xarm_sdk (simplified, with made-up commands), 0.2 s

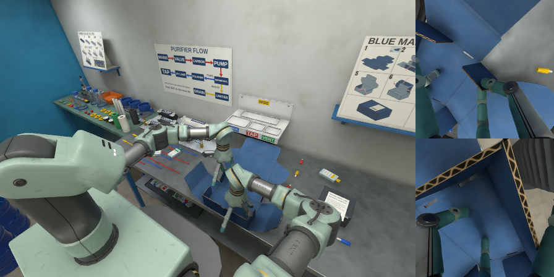R 456 -30 15, 2 4 -100, -51 86 2, 122, tips 0 -40 143, 99 58 125, -45 27 147. L 583 109 82, -2 0 -100, 38 92 0, 69, tips 0 1 143, 98 -57 127, -7 -11 141. Base. Camera 22 -254 784, 63 50 -59, 57 -82 -8
right.set_servo_cartesian([456.4, -29.6, 15.1, 178.9, 2.3, -149.1])
right.set_gripper_position(732)
right.move_thumb(0.0, -40.0, 143.0)
right.move_index(99.1, 57.9, 124.7)
right.move_middle(-45.2, 27.2, 146.6)
left.set_servo_cartesian([583.1, 108.7, 82.4, -179.8, -1.1, 157.5])
left.set_gripper_position(410)
left.move_thumb(0.0, 0.5, 143.4)
left.move_index(98.0, -56.7, 126.6)
left.move_middle(-7.4, -10.8, 140.9)
base.move(0.0, 0.0, 0.0)

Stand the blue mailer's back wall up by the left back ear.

right.set_servo_cartesian([457.5, -35.4, 2.1, 180.3, -0.3, -150.3])
right.set_gripper_position(711)
right.move_thumb(0.0, -39.9, 143.6)
right.move_index(98.8, 58.6, 124.5)
right.move_middle(-45.7, 14.6, 147.9)
left.set_servo_cartesian([549.7, 104.7, 86.4, -178.5, -3.3, 157.4])
left.set_gripper_position(440)
left.move_thumb(0.0, -15.2, 132.5)
left.move_index(98.1, -56.8, 126.9)
left.move_middle(3.3, 3.9, 131.0)
base.move(-0.1, 0.1, 0.0)
